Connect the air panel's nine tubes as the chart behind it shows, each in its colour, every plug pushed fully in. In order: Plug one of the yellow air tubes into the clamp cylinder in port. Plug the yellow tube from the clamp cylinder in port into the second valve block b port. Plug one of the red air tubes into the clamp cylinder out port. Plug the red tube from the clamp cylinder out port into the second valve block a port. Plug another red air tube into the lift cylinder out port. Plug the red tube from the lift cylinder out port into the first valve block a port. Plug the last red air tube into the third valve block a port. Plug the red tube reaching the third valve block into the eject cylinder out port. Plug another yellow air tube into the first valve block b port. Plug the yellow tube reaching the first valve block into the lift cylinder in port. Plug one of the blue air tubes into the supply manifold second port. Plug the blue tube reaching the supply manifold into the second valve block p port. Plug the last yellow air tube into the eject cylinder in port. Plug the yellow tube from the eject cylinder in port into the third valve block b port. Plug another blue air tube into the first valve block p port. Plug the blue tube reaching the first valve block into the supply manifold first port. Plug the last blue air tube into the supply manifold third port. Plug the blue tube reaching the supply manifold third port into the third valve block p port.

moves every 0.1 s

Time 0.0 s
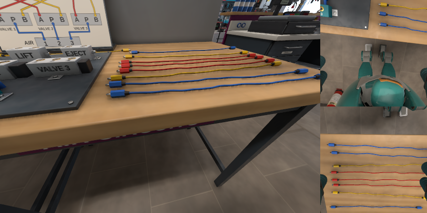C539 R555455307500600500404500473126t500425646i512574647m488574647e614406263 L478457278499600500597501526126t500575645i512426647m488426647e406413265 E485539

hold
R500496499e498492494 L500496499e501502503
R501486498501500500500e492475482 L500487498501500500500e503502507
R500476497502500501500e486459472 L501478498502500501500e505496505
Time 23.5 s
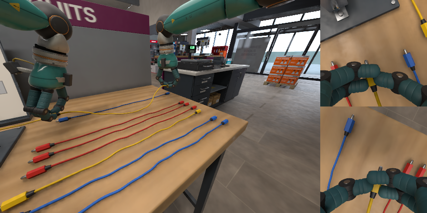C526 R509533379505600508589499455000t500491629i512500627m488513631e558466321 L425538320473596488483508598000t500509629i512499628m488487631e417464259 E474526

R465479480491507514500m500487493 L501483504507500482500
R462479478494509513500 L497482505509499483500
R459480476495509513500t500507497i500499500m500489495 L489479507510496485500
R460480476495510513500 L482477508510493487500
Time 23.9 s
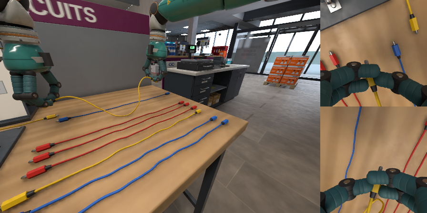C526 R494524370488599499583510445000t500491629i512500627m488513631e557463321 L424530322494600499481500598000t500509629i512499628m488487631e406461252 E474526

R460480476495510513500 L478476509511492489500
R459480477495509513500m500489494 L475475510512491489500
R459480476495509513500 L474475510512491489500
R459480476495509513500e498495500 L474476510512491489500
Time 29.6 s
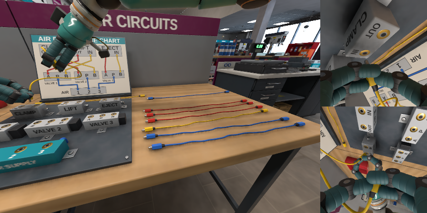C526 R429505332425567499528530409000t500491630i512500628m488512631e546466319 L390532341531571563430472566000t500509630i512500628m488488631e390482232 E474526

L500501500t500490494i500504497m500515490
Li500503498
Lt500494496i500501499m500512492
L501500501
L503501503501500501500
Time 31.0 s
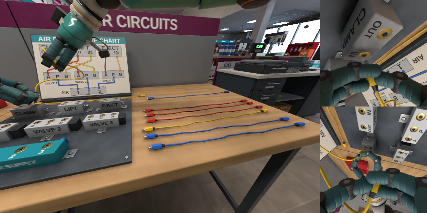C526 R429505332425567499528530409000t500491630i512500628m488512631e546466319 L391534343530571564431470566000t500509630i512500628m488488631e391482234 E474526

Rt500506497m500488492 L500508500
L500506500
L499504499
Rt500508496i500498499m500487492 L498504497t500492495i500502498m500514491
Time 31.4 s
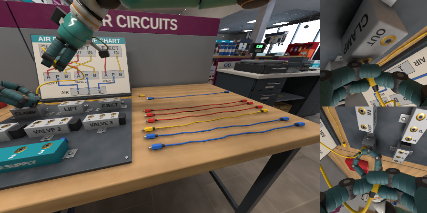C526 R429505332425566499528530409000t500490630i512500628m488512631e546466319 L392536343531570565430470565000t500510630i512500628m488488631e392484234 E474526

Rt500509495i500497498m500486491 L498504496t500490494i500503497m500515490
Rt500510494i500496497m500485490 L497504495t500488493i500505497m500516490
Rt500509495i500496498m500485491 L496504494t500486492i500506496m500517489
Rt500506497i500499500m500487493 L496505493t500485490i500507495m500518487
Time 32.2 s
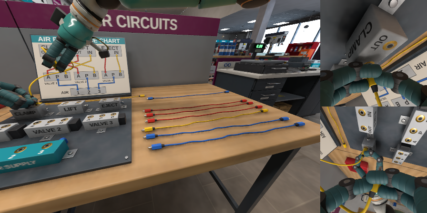C526 R429505332426567500528530409000t500490630i512499628m488512631e546466319 L391537341528574561431472567000t500509630i512501628m488488630e391483233 E474526

R499499500t500508496i500498499m500487492 L497512496489500505500
Rt500510495i500497498m500486491 L498513496489500505500
Rt500511493i500496497m500484490 L497514495492500503500
Rt500508495i500498498m500487491
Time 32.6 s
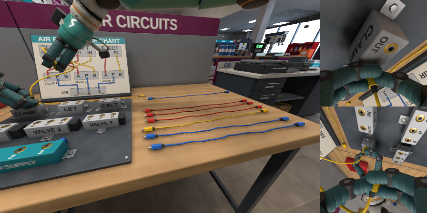C526 R429505332426567499528530409000t500491630i512499628m488512631e546466319 L390538341525581553432476569000t500510630i512501628m488488630e394480239 E474526

Rt500506496i500499499m500488492
hold
Rt500508495i500497498m500486491
Rt500510494i500496497m500485490
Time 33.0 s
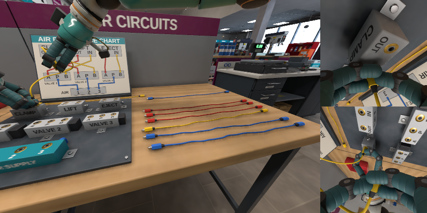C526 R429505332426567499528530409000t500491630i512500628m488512631e546466319 L390538341525581553432476569000t500510630i512501628m488488630e394480239 E474526

Rt500511494
Rt500507496i500499499m500487492 L497509496t500488493i500505496m500514492
L498507497t500496498i500501499m500505498
L498504498t500501500i500499500m500499500
L499502499498500501500t500502500i500497500m500498500
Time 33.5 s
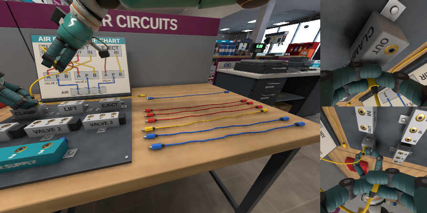C526 R429505332426567499528530409000t500491630i512500628m488512631e546466319 L390538341525582551432477570000t500511630i512501628m488486631e394480239 E474526

L500500500t500504500i500496500m500497500
L501498501t500505500i500494501m500496500
L501497501t500509500i500483502m500492500
L500496500501500500500t500506499i500485502m500495500
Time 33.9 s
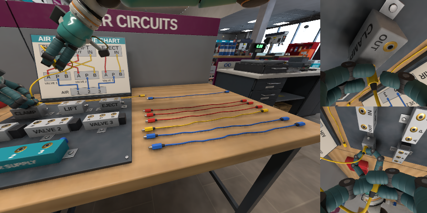C526 R429505332426567500528531409000t500491630i512500628m488512631e546466319 L391537341524582551432476570015t500518630i512490629m488481631e395479239 E474526

L499494499501500499500t500503499i500489502m500499500
R500502499500502500500 L498489496501500499500m500502499
R502502497500504499500 L497482494502500499500m500502500
R506502493500510499500 L495474490
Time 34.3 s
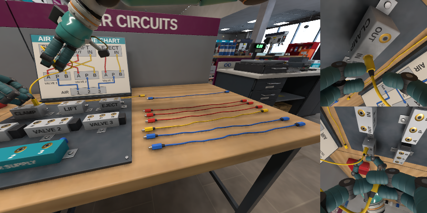C526 R430505331426568503524530408000t500491630i512500628m488512631e547465319 L389531339525581553432476569020t500519629i512483630m488481631e392476236 E474526

R509502487500516499500 L495469487m500501500
R511504482499521498500e505492500 L495464487
R512504481499524498500t500509495i500497498m500485491e499501500 L496462487500501500500
R512506481499525498500t500511493i500496496m500484489 L499465483501504499500
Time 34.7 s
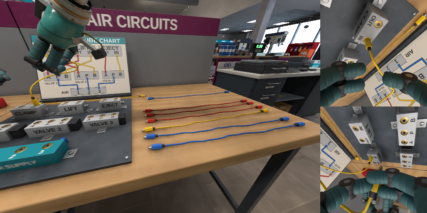C526 R435507324433570525494529405000t500491630i512499628m488512631e549461320 L387514334525581554433475570020t500519629i512483630m488482631e387468229 E474526

R511507482499525499500t500513492i500494496m500483488 L504471478501508498500
R506515487500520499500t500514490i500493495m500482487 L512481470503514496500
R502527493500513499500t500516489i500492494m500481486 L519491463505519495500
R498539499499507499500t500513492i500495496m500483488e488521497 L522498459505521495500
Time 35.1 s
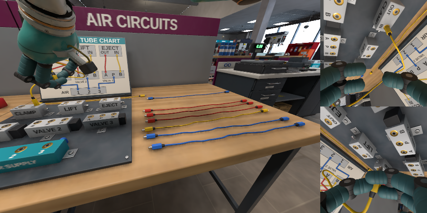C526 R437515320442571541471529409000t500491630i512499628m488512631e543465319 L394507319541576550448474582020t500519629i512483630m488482631e381466218 E474526

R496544503t500509495i500498498m500485491e491524497 L524498458505523495500
R496542504t500506497i500500499m500487492e494525497 L524499459505523494500
R497537502e496523497 L523500461505521494500
R498524501501500500500t500507496i500498499e498515498 L517499471504517495500
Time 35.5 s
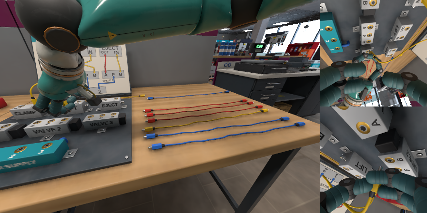C526 R436531321443571541470529409000t500491631i512500628m488512631e540475317 L403506303559569541471471591020t500519629i512483630m488482631e377469205 E474526

R500515500i500499499e499509498 L511500480502512497500
R501508501 L506501490501506498500
Ri500498499
Rt500509494i500497497m500486490
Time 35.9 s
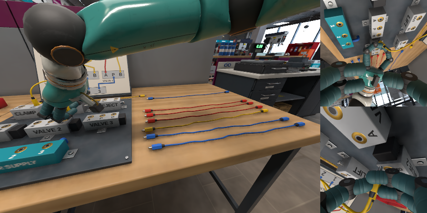C526 R436535321443571542470529409000t500491631i512499628m488512631e540478317 L407506298566566536480470593020t500519629i512483630m488482631e377470202 E474526

Rt500511493i500496497m500484489
L501501500
Rt500508495i500498498m500486491 L505501497500496500500
Rt500506496i500499499m500487492 L509501493500491501500
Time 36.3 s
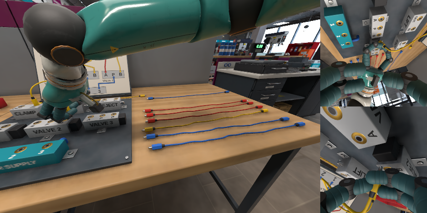C526 R436535321443571542470529409000t500491630i512499628m488512631e540478317 L408506297564566538476470592020t500519629i512483630m488482631e377470201 E474526

L514500487499484501500
L519500483499480500500
Rt500508496 L518501484500482500500
Rt500509495i500497498m500486491 L514501489500487500500
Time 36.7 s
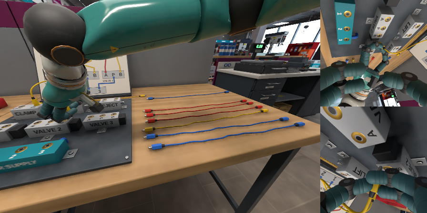C526 R436535321443571542470529409000t500490630i512499628m488512631e540478317 L415506291551567553454470583020t500519629i512483630m488482631e376463187 E474526

Rt500511493i500496497m500484489 L507501495500493499500
Rt500508495i500498498m500487491 L502500499
Rt500507496i500499499m500488492
hold
Rt500508495m500487491
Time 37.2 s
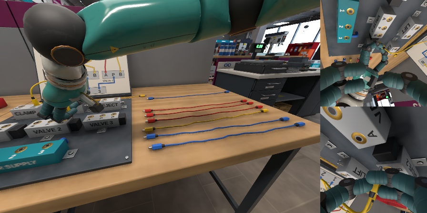C526 R436535321443571542470529409000t500490630i512499628m488512631e540478317 L416506291550567555450470581020t500519629i512483630m488482631e376461184 E474526

R499501502t500510494i500496497m500485490
R498501504t500511493
R498502505500499500500
R498501504t500508496i500498499m500487492
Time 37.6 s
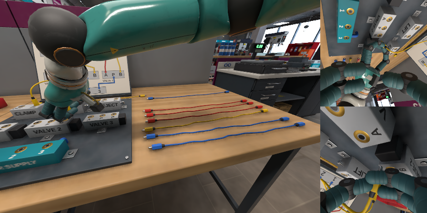C526 R435535322443571542470529409000t500491630i512499628m488512631e540478317 L416506291550567555450470581020t500519629i512483630m488482631e376461184 E474526

R499501503t500506496i500499499
Rm500488492
Rt500509495i500498498m500486491
Rt500510494i500497497m500485490
R500501500t500511493i500496497
R498503500
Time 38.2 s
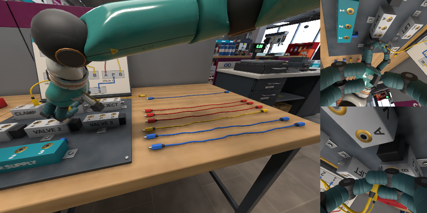C526 R435536323443571541470529409000t500490630i512499628m488512631e539478317 L416506291550567555450470581020t500519629i512483630m488482631e376461184 E474526

R496506500501500500500t500508496i500498499m500487492
R495508500t500507496i500499499m500488492
R496508500
R497508500t500509495m500487491
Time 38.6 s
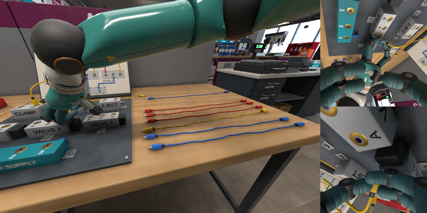C526 R433538323443570542470530409000t500490630i512498627m488512631e538480316 L416506291550567555450470581020t500519629i512483630m488482631e376461184 E474526

R497508499t500511494i500499500m500486491
R499508498500500499500t500513492i500498500m500485490
R501509498t500515490m500483489
R502509497t500516489i500497500m500482488
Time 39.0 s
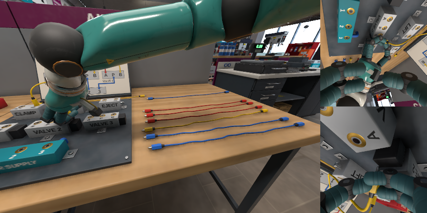C526 R433539323443570543470531410000t500490631i512497625m488511630e537481316 L416507291550567555450470581020t500519629i512483630m488482631e376462184 E474526

R504509496t500517488
R505510495
R506510495
R506511496498500498500t500518486i500495497m500484492
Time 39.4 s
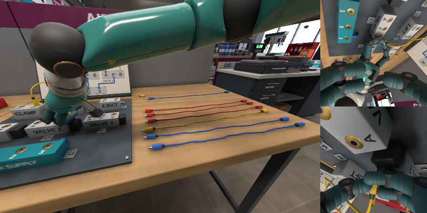C526 R434539322443570543470531410000t500490631i512496626m488511630e538481316 L416507291550567555450470581020t500519629i512483630m488482631e376462184 E474526

R506511497497500496500e499498501
R505513497495500494500e495495500
R503513499494501492500
R502514499493500491500
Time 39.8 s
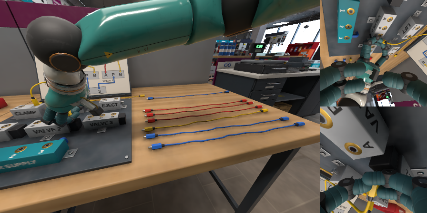C526 R435540322448576539472528408000t500490631i512496625m488511630e536478316 L416506291550567555450470581020t500519629i512483630m488482631e376461184 E474526

R502515498493500491500
R502514497495500493500
hold
R502513497
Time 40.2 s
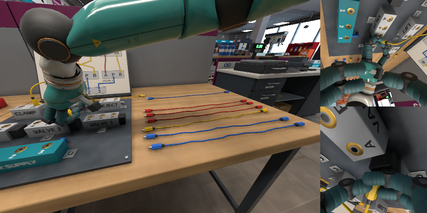C526 R435541322454582534474524406000t500490629i512496625m488511630e534476315 L416507291550567555450470581020t500519629i512483630m488482631e376461184 E474526

hold
hold
R502514497498500497500
R503514497496500495500
R503515496496500493500
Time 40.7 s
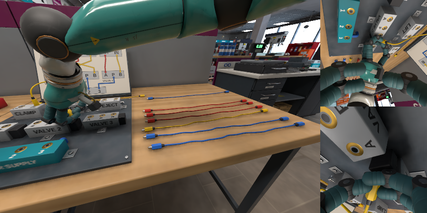C526 R435541322456584532475523406000t500490629i512496625m488511630e533476315 L416506291550567555450470581020t500519629i512483630m488482631e376461184 E474526

R503515496496500493500
hold
hold
R503515496
R503517496
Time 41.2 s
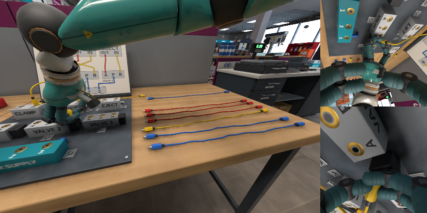C526 R435541322459586530476521405000t500490629i512495625m488511630e532475315 L416506291550567555450470581020t500519629i512483630m488482631e376461184 E474526

hold
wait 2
R502514496
R502511497
R501508497500500499500
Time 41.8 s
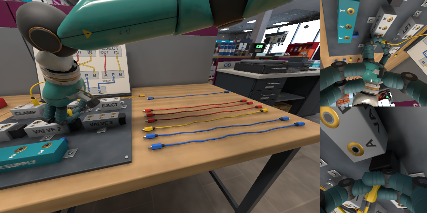C526 R435541322460587530476521405000t500490629i512496625m488511630e532475314 L416506291550567555450470581020t500519629i512483630m488482631e376461184 E474526

R501505498
R500502499500500500500
R500499499
R499496499
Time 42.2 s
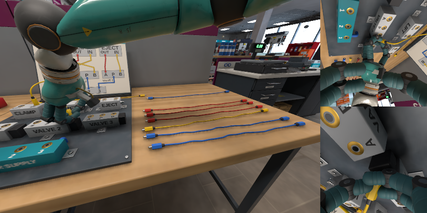C526 R436540322460587530476521405000t500491629i512496626m488511631e532475315 L416506291550567555450470581020t500519629i512483630m488482631e376461184 E474526

R499493500501500500500
R499492500501500501500t500514490i500498499m500485492
R499494500501500502500t500510493i500501500m500488494
R496496499503500505500t500508495i500502502m500490495
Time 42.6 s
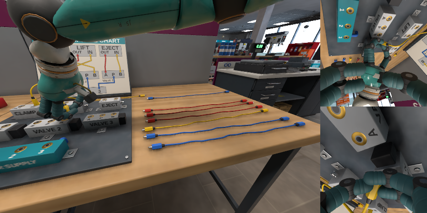C526 R435537322458585531475522406000t500491630i512497626m488511631e532473315 L416506291550567555450470581020t500519629i512483630m488482631e376461184 E474526

R493497498506500507500
R493498498507500508500i500501501
R492498498507500509500
R493499498506500509500e502505500
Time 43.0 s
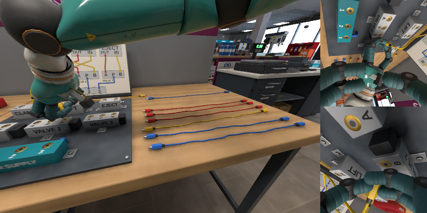C526 R432535321448576539472528408000t500491630i512497626m488512632e533475315 L416506291550567555450470581020t500519629i512483630m488482631e376461184 E474526

R494500498505499507500
R497499499503499504500
R499501499
hold
hold
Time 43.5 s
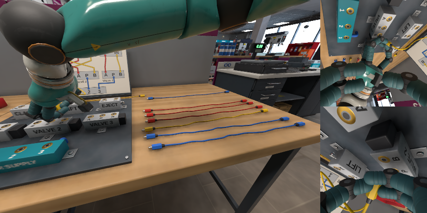C526 R430534321443571542471531409000t500491630i512497626m488512632e534477315 L416506291550567555450470581020t500519629i512483630m488482631e376461184 E474526

hold
hold
R500502500
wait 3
E509500
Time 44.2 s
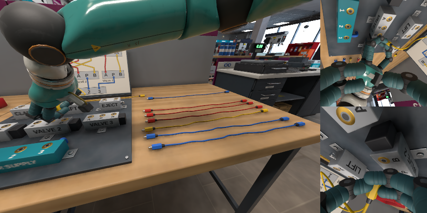C526 R430535321443571542471531409000t500491630i512497626m488512632e534477315 L416506291550567555450470581020t500519629i512483630m488482631e376461184 E474526

E532500
E562500
E585500
E588500
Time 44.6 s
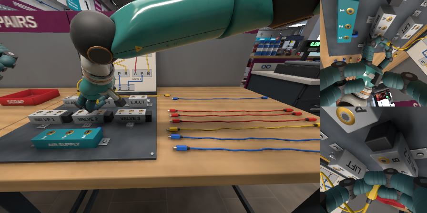C526 R456535336456571555448530420000t500491630i512497626m488512632e555477304 L435506311563567540473470591020t500519629i512483630m488482631e368461219 E489526

E569500
hold
hold
hold
